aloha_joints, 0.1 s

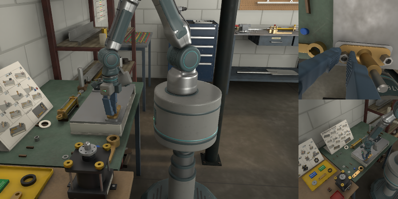R joints -34 21 134 -1 25 -135, 344 208 926, 0 -1 -100, -18 -98 1, 18. Torso joints 207. Base. Camera 69 1198 1441, 10 -91 -41, -99 -11 0
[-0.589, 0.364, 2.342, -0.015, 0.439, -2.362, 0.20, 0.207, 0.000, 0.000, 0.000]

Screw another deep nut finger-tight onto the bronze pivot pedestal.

[-0.593, 0.364, 2.349, -0.009, 0.436, -2.055, 0.00, 0.207, 0.000, 0.000, 0.000]
